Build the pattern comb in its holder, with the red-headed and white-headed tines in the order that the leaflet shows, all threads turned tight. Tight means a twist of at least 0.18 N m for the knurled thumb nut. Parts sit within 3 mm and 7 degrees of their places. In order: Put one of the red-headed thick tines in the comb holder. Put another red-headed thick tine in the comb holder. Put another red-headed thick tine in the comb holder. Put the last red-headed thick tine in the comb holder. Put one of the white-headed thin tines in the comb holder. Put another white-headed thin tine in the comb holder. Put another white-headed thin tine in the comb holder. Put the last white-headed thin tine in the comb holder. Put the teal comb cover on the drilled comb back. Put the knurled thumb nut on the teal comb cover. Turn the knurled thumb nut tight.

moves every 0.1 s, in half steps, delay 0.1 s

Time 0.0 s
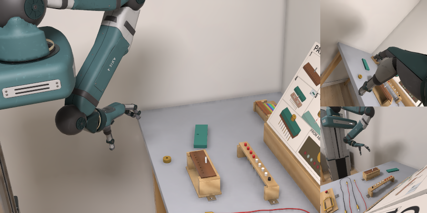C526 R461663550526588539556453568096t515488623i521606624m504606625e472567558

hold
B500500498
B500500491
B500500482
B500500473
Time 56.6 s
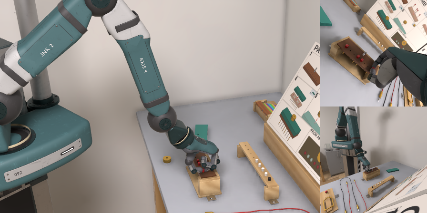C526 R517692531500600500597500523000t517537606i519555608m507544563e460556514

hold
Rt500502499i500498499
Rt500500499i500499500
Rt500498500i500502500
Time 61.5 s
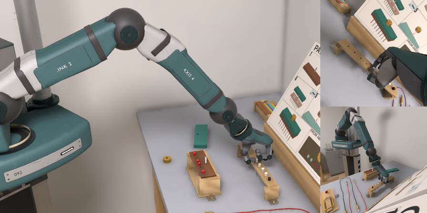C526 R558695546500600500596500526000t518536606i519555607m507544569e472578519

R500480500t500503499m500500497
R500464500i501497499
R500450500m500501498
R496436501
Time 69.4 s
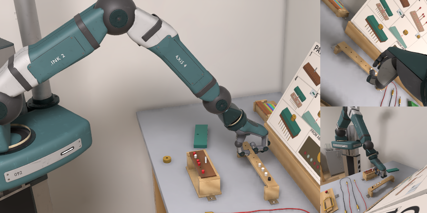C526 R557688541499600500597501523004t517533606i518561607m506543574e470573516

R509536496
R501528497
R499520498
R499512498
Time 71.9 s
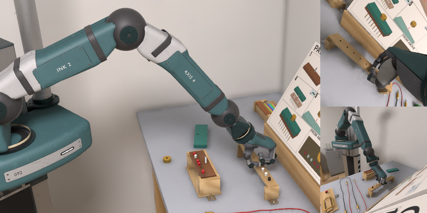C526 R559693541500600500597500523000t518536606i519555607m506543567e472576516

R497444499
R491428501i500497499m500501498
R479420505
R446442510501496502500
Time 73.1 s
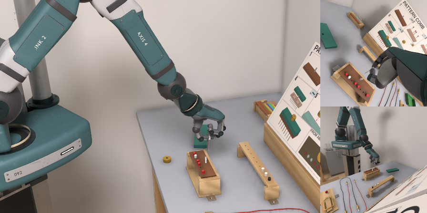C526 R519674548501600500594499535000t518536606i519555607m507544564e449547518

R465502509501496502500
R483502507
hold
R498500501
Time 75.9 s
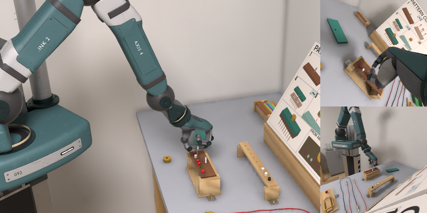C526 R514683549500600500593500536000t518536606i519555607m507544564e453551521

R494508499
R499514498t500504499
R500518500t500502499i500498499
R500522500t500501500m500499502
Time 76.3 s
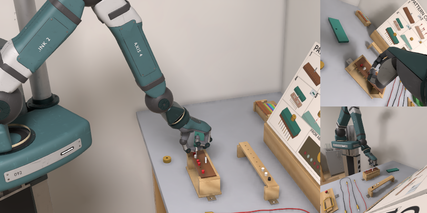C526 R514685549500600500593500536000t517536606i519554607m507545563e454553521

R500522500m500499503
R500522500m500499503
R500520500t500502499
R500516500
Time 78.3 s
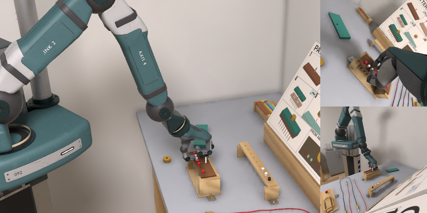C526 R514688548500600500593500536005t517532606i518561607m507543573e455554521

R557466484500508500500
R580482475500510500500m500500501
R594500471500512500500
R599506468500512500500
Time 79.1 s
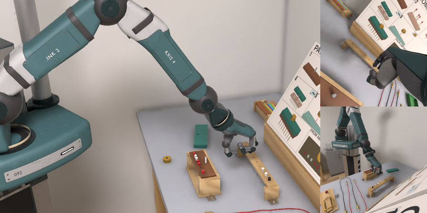C526 R549684538499600500597501523005t517532606i518561608m506543574e467566514

R558536478
R531540489499502498500
R511536495
R501528497
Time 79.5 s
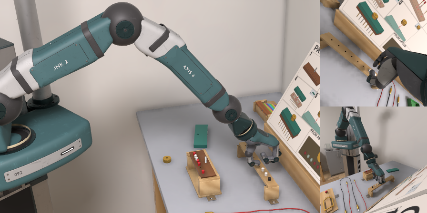C526 R560691535499600500598501520005t517532606i518561608m506543574e473576513

R499522498
hold
hold
Rt501501500i500500501
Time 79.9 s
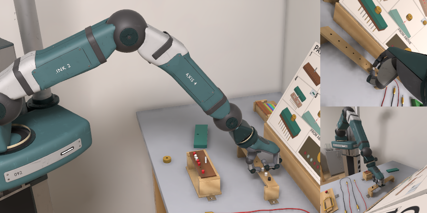C526 R560695534500600500598500520004t518533606i518561607m506543574e473578514

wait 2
Rt500504501i500496501
hold
Rt500504500i501495500
Ri501495500
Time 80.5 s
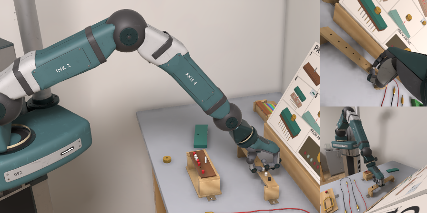C526 R560695534500600500598500520000t518536607i519557608m506543574e473578514

Rt500497499i500499500
Rt500499499i500499499m500500499
Rt500502498i500498498m500500497
hold
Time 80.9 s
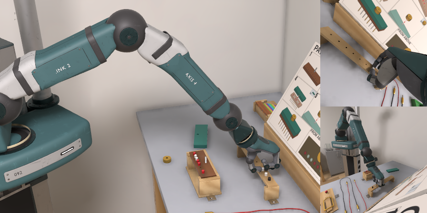C526 R560695534500600500598500520000t518536606i519556607m506543572e473578514

Ri500497499m500500497
Rm500500497
Rm500500497
Rm500500497
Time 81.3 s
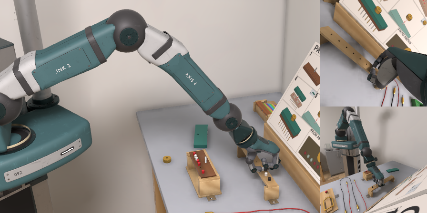C526 R560695534500600500598500520000t518536606i519555607m506543569e473578514

R500492500m500500497
R500480500t500503499m500500497
R500464500m500501498
R499452498
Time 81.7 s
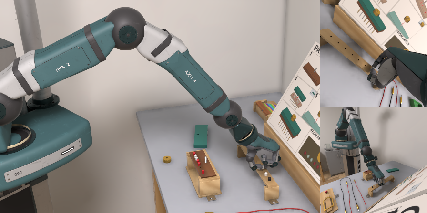C526 R560691535500600500598500520000t518536606i519555607m506544565e472575513

R496436501
R488422501
R466430503
R432456507500496500500
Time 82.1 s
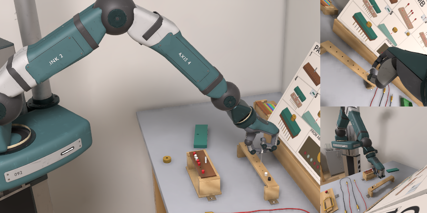C526 R556676535500600500598500520000t518536606i519555607m506544565e466563512

R409480511500494500500
R400494512499494503500
R400502512499494503500
R400504512501492502500
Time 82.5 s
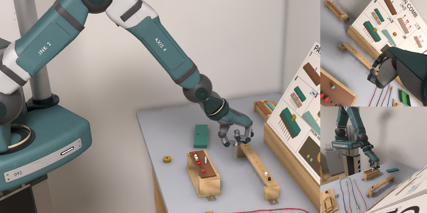C526 R533674537500600500597500525000t518536606i519555607m506544565e456551513

R407504512500492500500
R420504510501494502500
R438504508499496503500
R457502507499496503500
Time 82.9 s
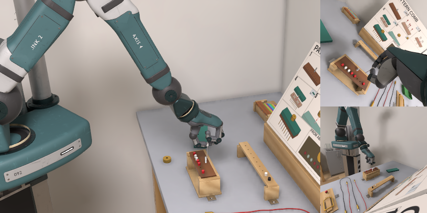C526 R518674539500600500596500529000t518536606i519555607m506544565e449545514

R474500505
hold
hold
hold
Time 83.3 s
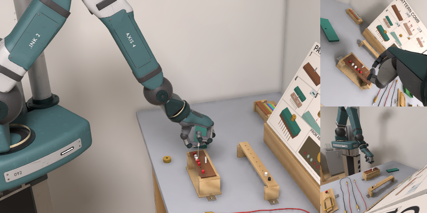C526 R515674539500600500596500529000t518536606i519555607m506544565e448545514

R498500501
hold
hold
hold
R494510499
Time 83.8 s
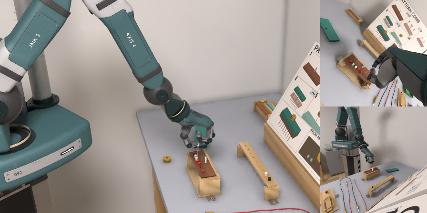C526 R514674539499600500596500530000t518536606i519555607m506544565e448544515

R490520499500498500500
R494520499
R503516498500500500500
R508514497502502499500
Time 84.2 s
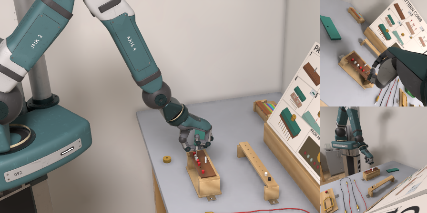C526 R514678539500600500595500530000t518536606i519555607m506544565e450547515

R508512497
R508510497
R506508498500500500500
R503506498
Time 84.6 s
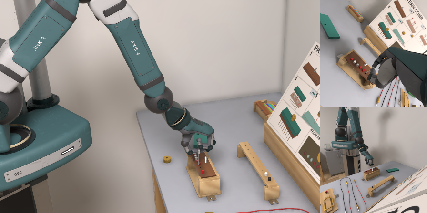C526 R515681539500600500596500529000t518536606i519555607m506544565e452549516

R503504498
R503504498
R502504499
R500504500
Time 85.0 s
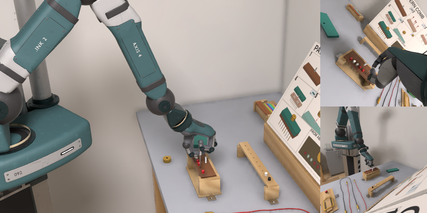C526 R516682539500600500596500529000t518536606i519555607m506544565e453550516

R499504498
R499504498
R500502500500500500500
R500500500
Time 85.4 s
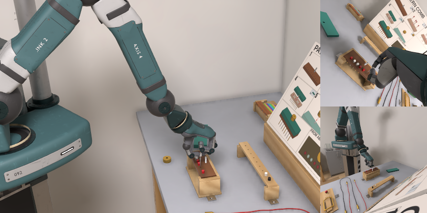C526 R516683539500600500596500529000t518536606i519555607m506544565e454550516

hold
Rt501503499i501496499m500500499
R499500498t501504498
R496502498m500501498
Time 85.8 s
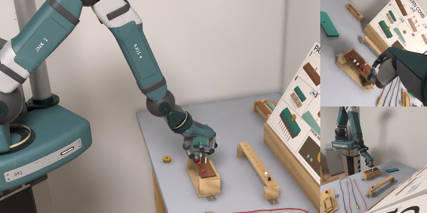C526 R516683539500600500596500529000t518536606i519555607m506544564e454550516

R496508498t500505498i500496498
R499516498
R500520500
R500522500
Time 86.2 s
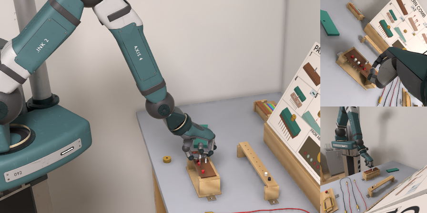C526 R515685538500600500596500529000t518536606i519555607m506545563e456552516

R500522500
R500522500
R500520500
R500516500
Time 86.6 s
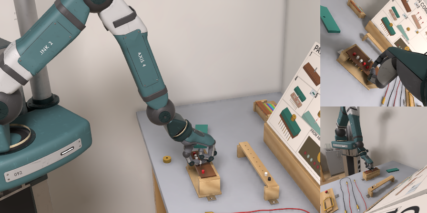C526 R516690538500600500596500529000t518537606i519555607m506545563e459556517

R499510498
hold
hold
hold
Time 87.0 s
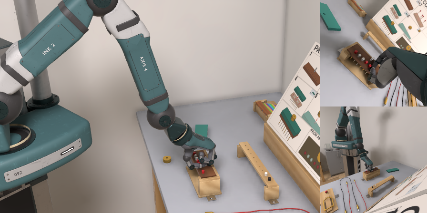C526 R516692538500600500596500529000t518537606i519555607m506545563e459557517

Rt500502499i500498499
Rt500500499i500499500
Rt500498500i500502500
R500498500t500496502i499504500
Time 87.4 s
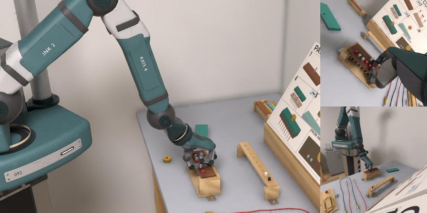C526 R516692538500600500596500529000t517536606i519555608m506545563e459557517

Rt500496501
Rt500498500i499504500m500500501
Rt500500499i500502500m500499505
Rm500498507
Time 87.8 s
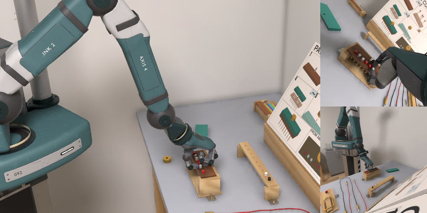C526 R516692538500600500596500529006t517532607i518560608m506545563e459556517

Rm500498508
Rm500500506
R500486500m500500502
R500466500m500500502
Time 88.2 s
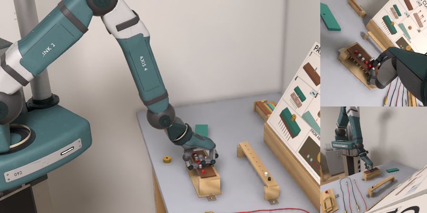C526 R516690538500600500596500529004t517533606i518561608m506543572e459556517

R514456496500502500500m500500502
R542460491500506500500
R572474485500508500500
R591492482500508500500
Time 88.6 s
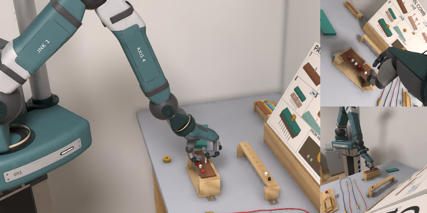C526 R522683537500600500596500526004t517533606i518561608m506543574e457553515

R598504478500508500500
R600508476500508500500
R601508475500508500500
R600508476501508497500
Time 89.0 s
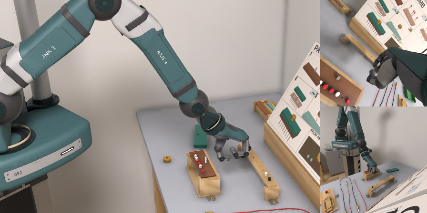C526 R546684532499600500598501519004t517533606i518561608m506543574e465562512

R585516479501506497500
R562532485499504498500
R537540490
R516538494501502497500
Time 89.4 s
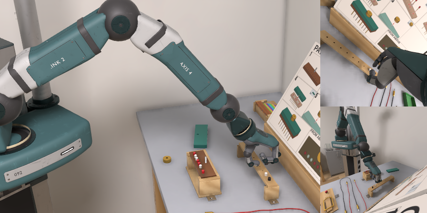C526 R560689529499600500599501516004t517533606i518561608m506543574e472574511

R503530498
R497522499
R497514499
R500508500
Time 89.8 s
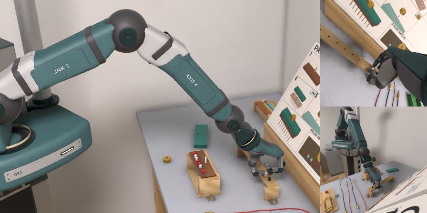C526 R561695529500600500599500516004t517533606i518561608m506543574e474578511

hold
Ri499501501
hold
Ri499502501
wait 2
Rt500505500i500496501
hold
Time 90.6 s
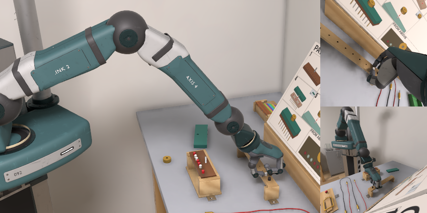C526 R561695529501600500599499516003t517534606i518560607m506543574e474578511

hold
Rt500497500i500496500
R497504499i500498500
Rt500500499i500499499m500500499
